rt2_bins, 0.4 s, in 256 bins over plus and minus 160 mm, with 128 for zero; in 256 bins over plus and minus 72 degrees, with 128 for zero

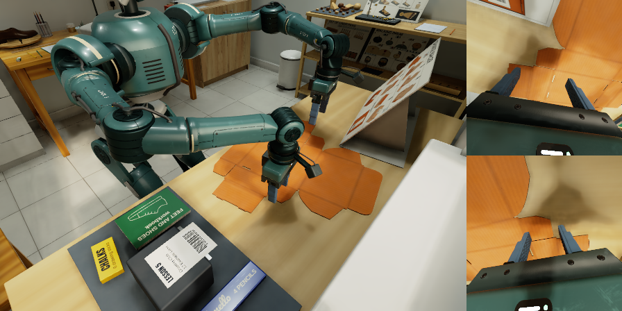R 562 -145 829, 0 7 -100, -11 -99 -7, 55. L 578 157 895, 0 -8 -100, -10 -99 8, 91. Base. Camera 678 -609 1339, -36 67 -64, 89 46 -1

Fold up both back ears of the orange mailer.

0 129 128 112 128 128 128 127 136 128 74 128 128 128 128 128 128 128
